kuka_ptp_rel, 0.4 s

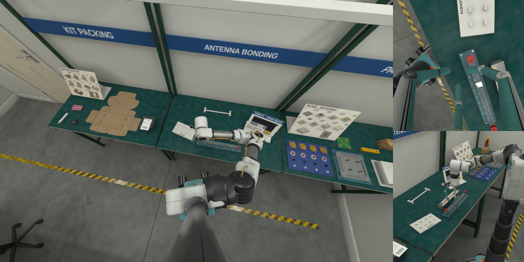R joints 52 41 -67 135 66 -106 155, 402 -99 156, 0 1 -100, 33 -94 -1, 40, tips 0 -26 199, 23 13 200, -23 13 200. Torso joints 456. Base. Camera 38 -17 1159, 41 -6 -91, -16 -99 0

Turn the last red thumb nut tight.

END
